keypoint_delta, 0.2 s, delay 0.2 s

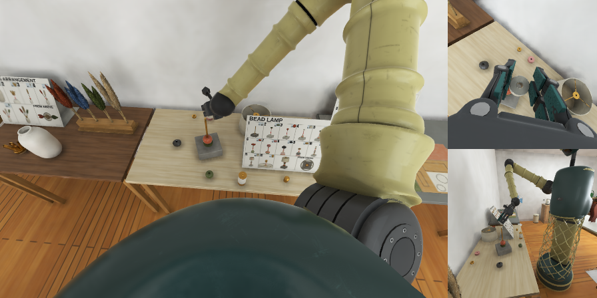R -67 593 641, -28 71 65, 92 0 40, 37. Base. Head -30 55. Camera 917, 0 82 57, 100 0 0

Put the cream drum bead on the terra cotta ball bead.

R491510474502499499489499496 B500500500 E501500
